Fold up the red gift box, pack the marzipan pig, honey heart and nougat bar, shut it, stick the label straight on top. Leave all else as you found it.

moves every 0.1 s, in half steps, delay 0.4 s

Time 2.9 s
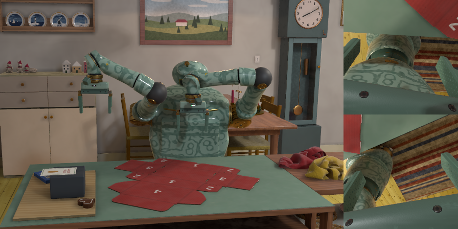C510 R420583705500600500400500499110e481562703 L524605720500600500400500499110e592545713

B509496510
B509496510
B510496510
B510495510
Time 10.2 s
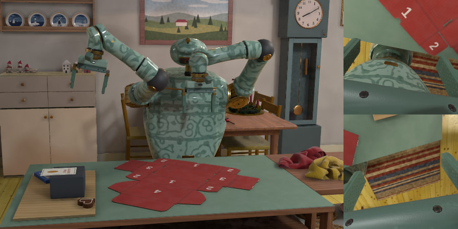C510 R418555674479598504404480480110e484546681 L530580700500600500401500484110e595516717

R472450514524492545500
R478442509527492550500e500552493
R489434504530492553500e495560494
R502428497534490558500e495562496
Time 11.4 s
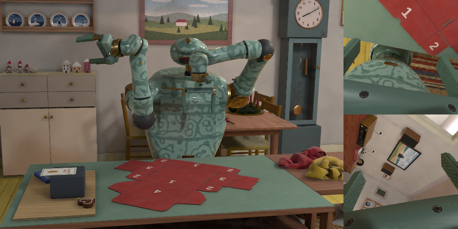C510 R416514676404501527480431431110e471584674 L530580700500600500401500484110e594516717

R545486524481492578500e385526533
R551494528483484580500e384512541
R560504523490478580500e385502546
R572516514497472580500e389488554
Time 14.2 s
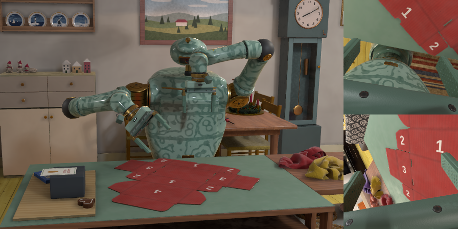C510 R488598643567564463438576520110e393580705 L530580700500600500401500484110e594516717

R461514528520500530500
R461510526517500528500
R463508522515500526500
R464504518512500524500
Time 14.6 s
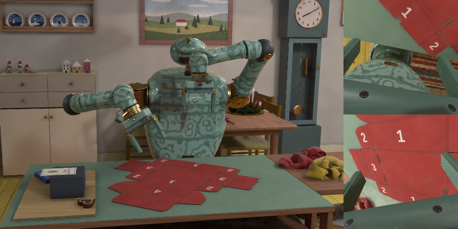C510 R481604652549585479423553536110e395576703 L530580700500600500401500484110e594516717

R468502513508500523500
R470502510507500520500
R471500508507500518500
R475498506505498516500
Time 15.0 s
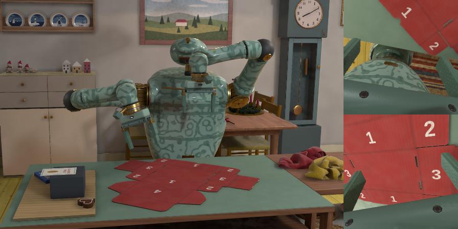C510 R474605658530595490415532541110e396571701 L530580700500600500401500484110e595516717

R479498504503498512500
R484500501503500510500e514492485
R486500499501500508500
R491502498501500506500
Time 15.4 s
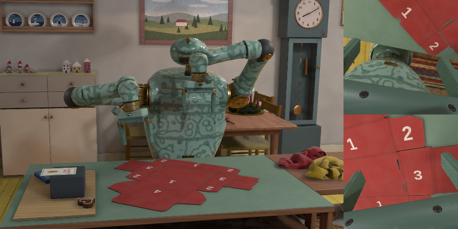C510 R467604661516599494411517543110e397568700 L530580700500600500401500484110e595516717

R494502498
hold
hold
hold
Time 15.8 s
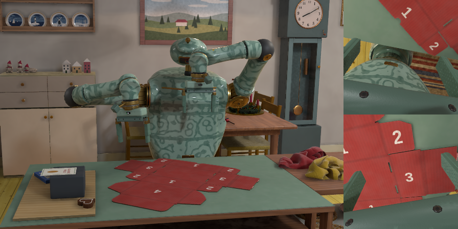C510 R464603662508600496410510542110e397567699 L530580700500600500401500484110e595516717

hold
hold
R499508494
R498508493
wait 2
R500508497500500500460 L498504493500500500460
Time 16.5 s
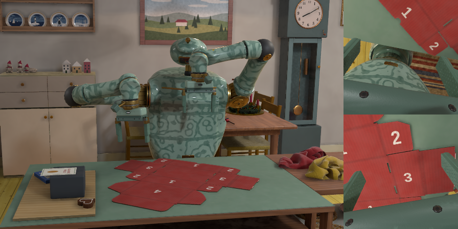C510 R464603662508600496410509542110e397567699 L530580700500600500401500484110e595516717

R500526497500500500460 L501514476500504500460
R500548497503500500460 L504524455502510501460
R498570496503500500486 L506536432500514503486
R498580496 L509546419500518503500
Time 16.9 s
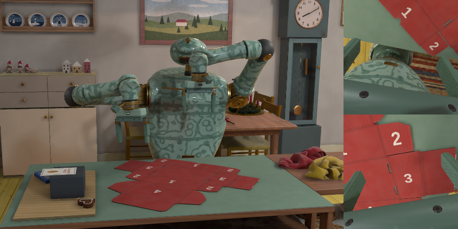C510 R464603661508600496410509542110e398567699 L530580700500600500401500484110e595516717

R498570499 L509548414500520503500
R498554499 L511548413500520503500
R498530499 L511550413498518503500
R500512497 L510550410498518503500
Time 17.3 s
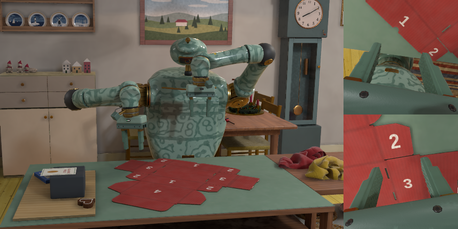C510 R464612661507600497410508543056e397571700 L531585691499600500400499490056e595521712

L510550410500520503500
L509550412500520503500
R497504498 L509550412498520503500
L510550410498520503500
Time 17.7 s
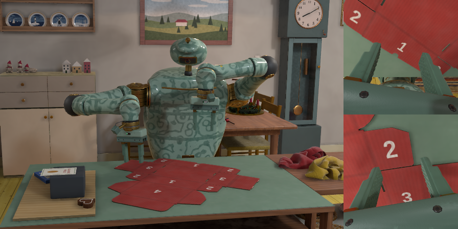C510 R464623662507600497410508543056e397576700 L533594676497600501400497503056e596534703

L510550410498518503500
L510550407498518503500
L510550407499518502500
L508548406499518502500
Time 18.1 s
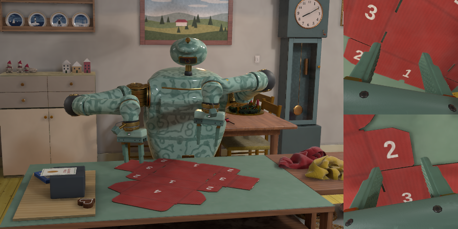C510 R464624662507600497410508543056e397576700 L537606655495600502402494520056e592548696

L505540416496516502500
L502530434493512502500
L498518459
hold
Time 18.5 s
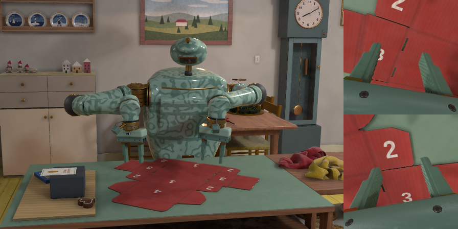C510 R464623662507600497410508543056e397576700 L540617637493600504406492534056e581562692

hold
L496502479
hold
hold
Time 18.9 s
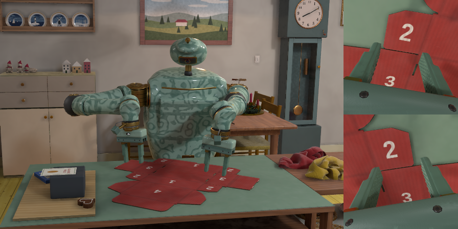C510 R464623662507600497410508543056e397576700 L541623626491600502410491542056e563570692

hold
hold
R504526495 L492526487
R510548493 L489548492
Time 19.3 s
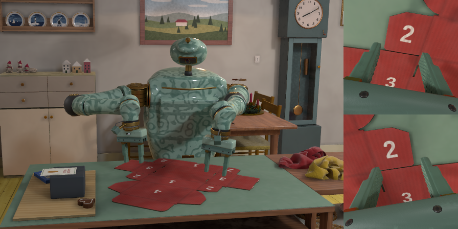C510 R464623662507600497410508543056e397576700 L541623626491600501410492542056e563570692

R512554494 L487556490503502500500
R509546494500500497500 L490548487
R504536495 L490536487
R501524496 L492526484
R500514497 L496516482
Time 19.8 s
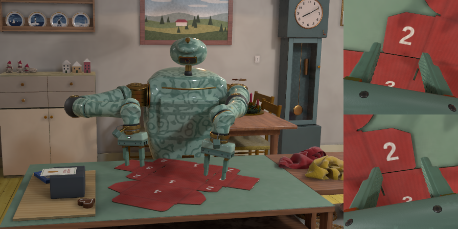C510 R465628661507600497410508543056e398578700 L541628626491600501410492542056e565572692

hold
hold
R502510501500502500500 L496512485503500500500
R502512507 L498512489
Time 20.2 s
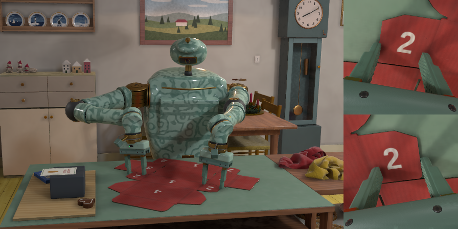C510 R466635661508600496410509543057e398581699 L540635627491600502410491543056e562576693

R506512512 L452528521513526500500
R506514515 L502514491504500501500
R507512508 L457528508508512506500
L511516478502492504500
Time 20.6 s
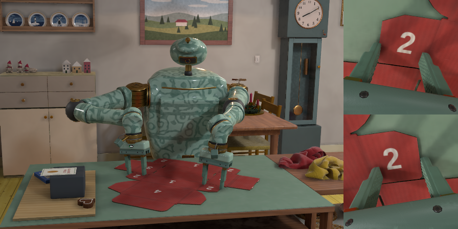C510 R466635661507600496410508543056e399581699 L540635627492600502410492543056e562576693

R507512500 L459528504510510507500
L508514479502494507500e546494492
L462528504510510507500e514506498
L511516478504492505500e548496493
